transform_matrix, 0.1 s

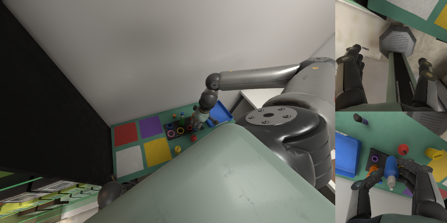R 310 -403 158, 1 0 -100, -25 97 0, 31, tips 0 -24 145, 23 21 146, 0 24 147, -23 21 146. L 211 105 102, 0 0 -100, 0 -100 0, 126, tips 0 76 145, 23 -74 147, 0 -74 147, -23 -74 147. Base. Camera 107 -47 806, 48 -32 -82, -55 -83 0
right matrix: -0.969 -0.246 0.006 0.310 -0.246 0.969 0.004 -0.403 -0.007 0.002 -1.000 0.158; gripper: 0.031; thumb: 0.000 -0.024 0.145; index: 0.023 0.021 0.146; middle: 0.000 0.024 0.147; ring: -0.023 0.021 0.146
left matrix: 1.000 0.000 0.001 0.211 0.000 -1.000 0.003 0.105 0.001 -0.003 -1.000 0.102; gripper: 0.126; thumb: 0.000 0.076 0.145; index: 0.023 -0.074 0.147; middle: 0.000 -0.074 0.147; ring: -0.023 -0.074 0.147
base: 0.000 0.000 0.000

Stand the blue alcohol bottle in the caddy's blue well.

right matrix: -0.986 -0.169 0.008 0.343 -0.169 0.986 0.004 -0.370 -0.008 0.003 -1.000 0.156; gripper: 0.016; thumb: 0.000 -0.022 0.145; index: 0.023 0.022 0.146; middle: 0.000 0.021 0.146; ring: -0.023 0.022 0.146
left matrix: 1.000 0.000 0.000 0.211 0.000 -1.000 0.001 0.105 0.000 -0.001 -1.000 0.102
